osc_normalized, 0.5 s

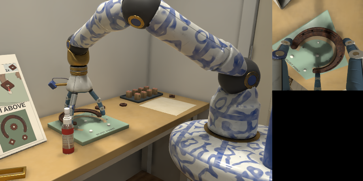R 567 92 49, 0 0 -100, 30 -96 0, 142, tips 0 -82 146, 71 41 146, -71 41 146. Base. Camera -24 780 383, 45 -85 -26, -88 -48 3

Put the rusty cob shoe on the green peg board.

[-0.097, -0.065, -0.133, 0.000, 0.000, 0.000, -0.88, 0.000, 0.000, 0.000, 0.000, 0.000, 0.000, 0.000, 0.000, 0.000, 0.000, 0.000, 0.000]
